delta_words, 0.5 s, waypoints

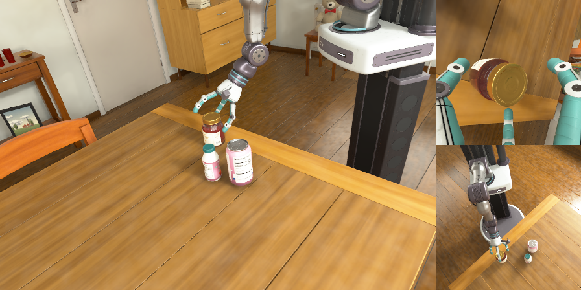R -75 471 848, -63 75 -17, -60 -33 73, 106, tips 0 -60 123, 52 30 123, -52 30 123. Camera 563, -7 56 83, 99 12 0

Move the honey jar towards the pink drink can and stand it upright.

R left 9 down 34 near 4 tipaway 1 tipright 2 close 18t500510501i489493501m511493501
